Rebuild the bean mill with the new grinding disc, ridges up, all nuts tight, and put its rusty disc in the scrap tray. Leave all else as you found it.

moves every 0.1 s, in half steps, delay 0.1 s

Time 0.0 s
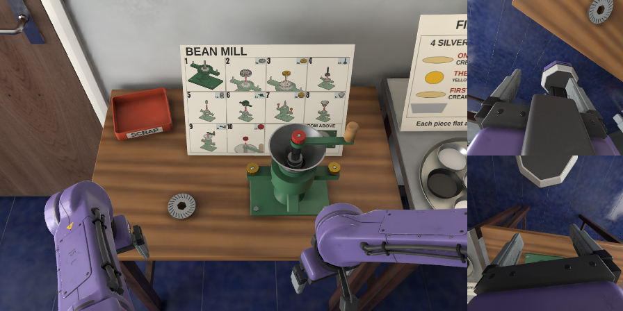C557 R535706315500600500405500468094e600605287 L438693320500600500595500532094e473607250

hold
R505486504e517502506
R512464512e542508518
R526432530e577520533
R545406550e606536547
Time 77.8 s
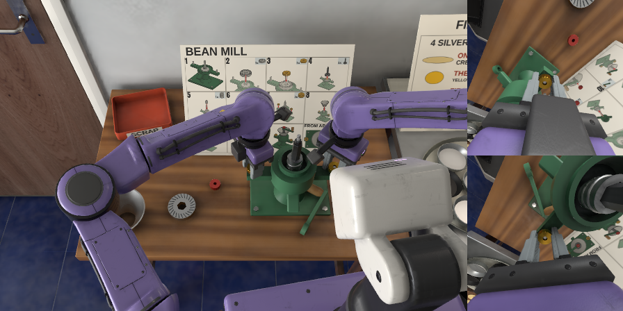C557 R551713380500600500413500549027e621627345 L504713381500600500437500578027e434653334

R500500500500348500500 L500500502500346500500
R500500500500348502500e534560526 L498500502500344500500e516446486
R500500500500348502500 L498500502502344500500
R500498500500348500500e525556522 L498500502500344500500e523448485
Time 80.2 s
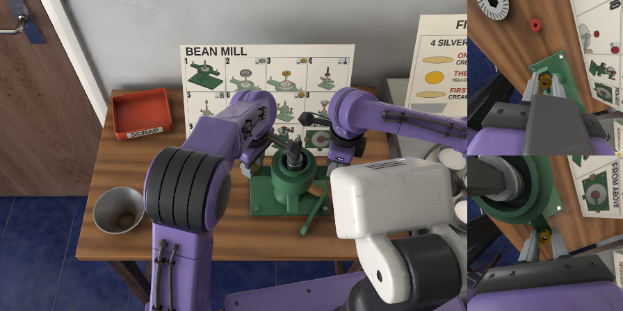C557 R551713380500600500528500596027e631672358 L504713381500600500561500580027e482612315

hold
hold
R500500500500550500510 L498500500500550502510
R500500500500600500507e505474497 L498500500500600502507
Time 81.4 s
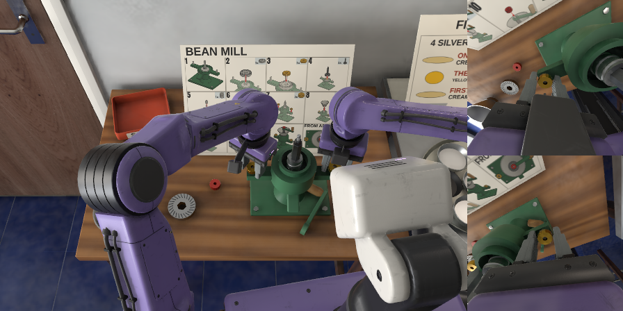C557 R551713380500600500588500452034e632657356 L504713381500600500565500424034e456620323

R500498500500652500500e493460491 L500500500500652500500e435552526
R500498500500652500500 L500500500500652500500
R500498498498652500500e491458491 L500500500500652500500
R500500498500652500500 L500500500500652500500
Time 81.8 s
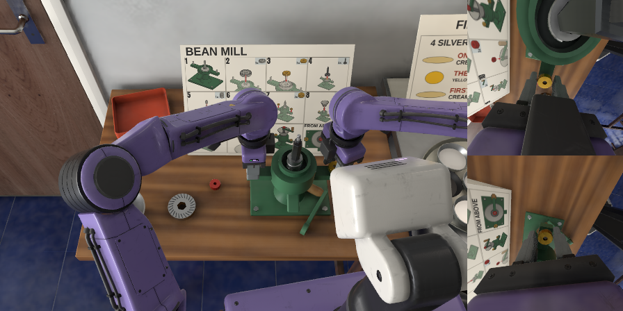C557 R551713380500600500517500401034e631649354 L504713381500600500480500402034e446629327

R500500500500652500500e488454486 L500500500500650500500e456558521
R500500500500652500500 L498500500500650500500
R500498500500652502500e484454483 L498500500500652500500
R500498500500652500500 L498500502500652500500
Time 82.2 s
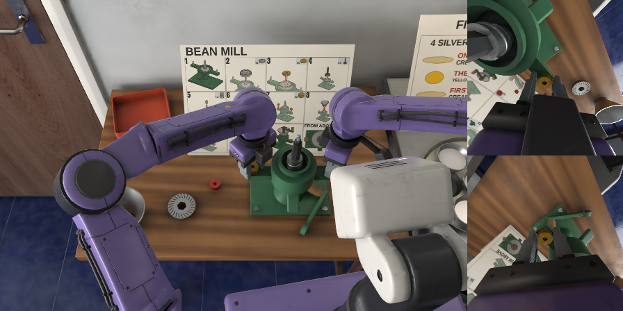C557 R551713380500600500434500425034e628641351 L503713381500600500411500454034e439638331

R500498500500652500500e479452480 L500500500500652500500e475558516
R500500500500652500500 L502500500500652500500
R500500500500652500500e473450478 L500500500500652500500
R500500500500652500500 L500500500500652500500
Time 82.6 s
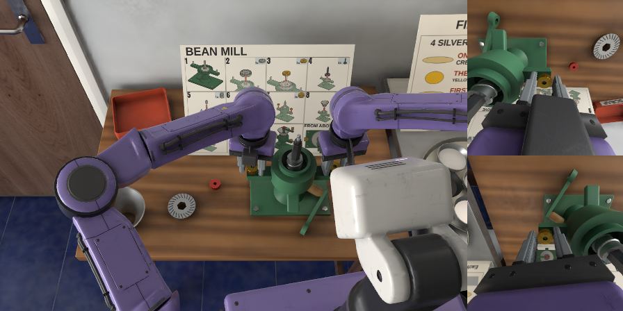C557 R551713380500600500400500505034e624632348 L504713381500600500409500541034e436648333

R500498500500652500500e464446472 L500500500500652500500e484558512
R500498500500636500466 L500502500500636500466
R500498500500554500500 L500502500500552500500
R500500500500458500500e517518509 L500500500500456500500
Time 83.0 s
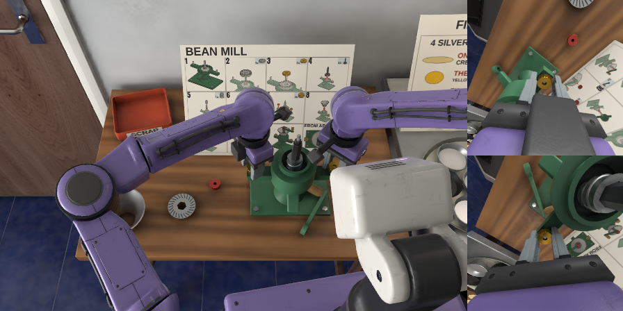C557 R551713380500600500431500572027e618624344 L504713381500600500461500592026e434656335

R500500500500384500500 L500500500500384500500
R500498500500354502500e542560529 L500500502500354500500e512450490
R500498500500348500500 L500500502500346500500
R500498500500348500500e534560526 L498500502500344500500e516448488
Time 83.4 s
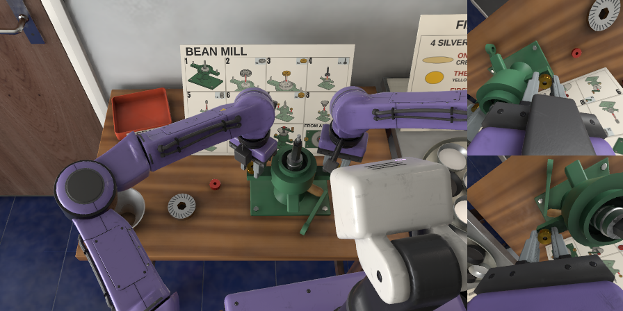C557 R551713380500600500400500506027e624632348 L504713381500600500410500543026e435648333

R500498500500348500500 L498500502502344500500
R500498500500348500500e525556522 L498500502502344500500
R500498500500348500500 L498500502502344500500
R500498500500348500500e520552517 L498500502500344500500e533444483
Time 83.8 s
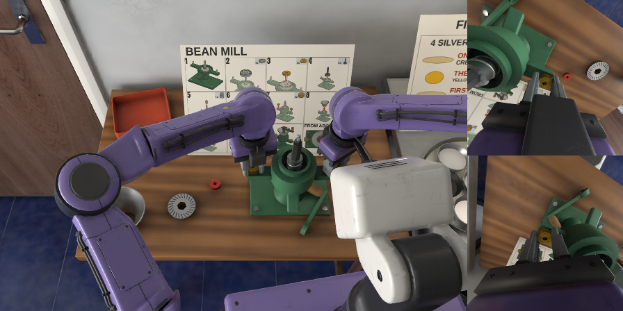C557 R551713380500600500433500426027e628641352 L504713381500600500410500456026e439638331

R500498500500346500500 L498500502500344500500
R500498500500346500500e514550514 L498500502500344500500e540446480
R500498500500348500500 L498500502500346502500
R500498500500348500500e508548513 L496500501500346502500
